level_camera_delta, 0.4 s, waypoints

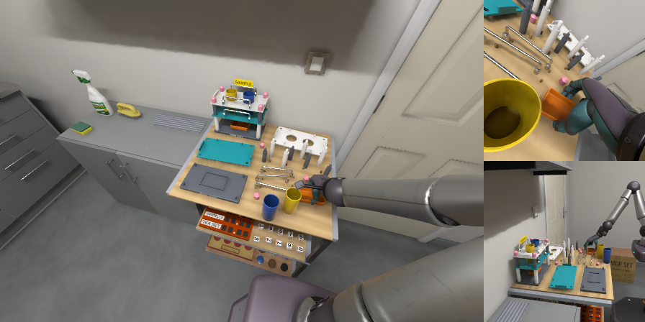R 275 644 397, 0 100 2, 20 -2 98, 54, tips 15 13 125, 24 82 125, 6 82 125, -10 40 63, -21 39 56. Base. Camera 1517, 0 75 66, 100 0 0

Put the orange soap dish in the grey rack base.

R500458501500500500487t501503500i500498500m500499500r500500496l500501496 B500500500
